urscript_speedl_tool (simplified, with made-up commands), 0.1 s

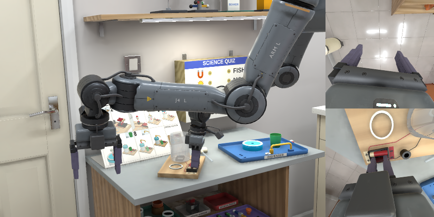R 109 522 1487, -10 99 2, 24 0 97, 22. L -180 342 949, -6 99 16, 96 1 28, 94. Base. Camera 570, -1 20 98, 100 4 0

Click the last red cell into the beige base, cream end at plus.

right: speedl(in_tool([-0.001, 0.044, -0.081, -0.01, -0.01, 0.17]), a=5)
right: rq_move(196)
left: speedl(in_tool([0.000, 0.000, 0.000, 0.00, 0.00, 0.00]), a=5)
left: rq_move(0)
set_base([0.000, 0.000, 0.00])
